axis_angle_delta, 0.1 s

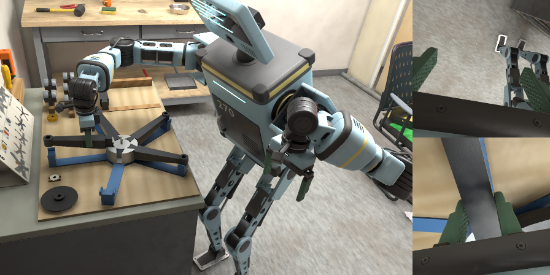R 570 -251 101, 0 0 -100, -33 -94 0, 35. L 298 398 275, 0 0 -100, 0 -100 0, 110. Base. Camera 957 823 930, -54 -61 -58, -79 60 9

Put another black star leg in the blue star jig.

right position: 0.0 0.0 -0.4; rotation: -0.06 -0.95 -0.32 0.1; gripper: 0.0
left position: 0.0 0.0 0.0
